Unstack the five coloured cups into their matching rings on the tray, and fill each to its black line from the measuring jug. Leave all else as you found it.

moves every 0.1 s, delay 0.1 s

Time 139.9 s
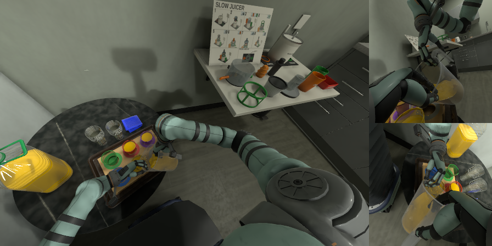C556 R503638293550585487414551502048t513511605i517571606m503571606e573599297 L480656281572569511468546417000t512466604i517456605m502454604e425619190 E471539

hold
hold
hold
hold
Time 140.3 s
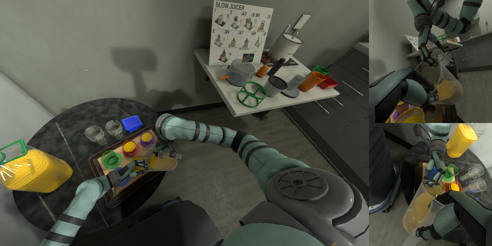C556 R503638293550586487414551502048t512511605i517571606m503571606e573599297 L480656281572569511468546417000t512466604i517456605m502454604e425619190 E471539

hold
hold
hold
hold
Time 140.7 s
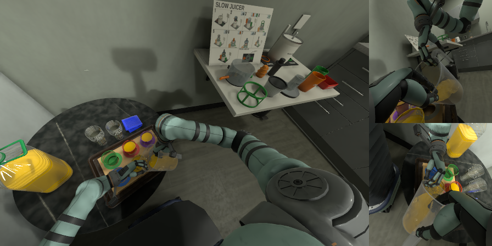C556 R503638293550586487414551502048t512511605i517571606m503571606e573599297 L480656281572569511468546417000t512466604i517456605m502454604e425619190 E471539

hold
hold
hold
hold
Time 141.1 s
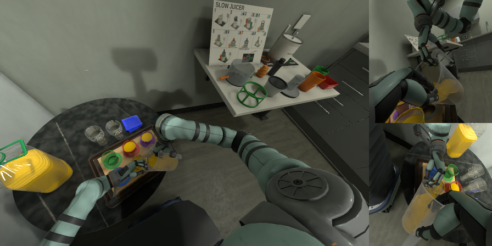C556 R503638293550586487414551502048t512511605i517571606m503571606e573599297 L480656281572569511468546417000t512466604i517456605m502454604e425619190 E471539

hold
hold
hold
hold
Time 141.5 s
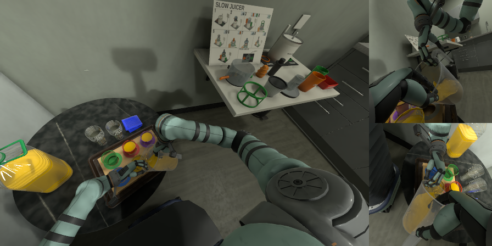C556 R503638293550586487414551502048t512511605i517571606m503571606e573599297 L480656281572569511468546417000t512466604i517456605m502454604e425619190 E471539

hold
hold
hold
hold
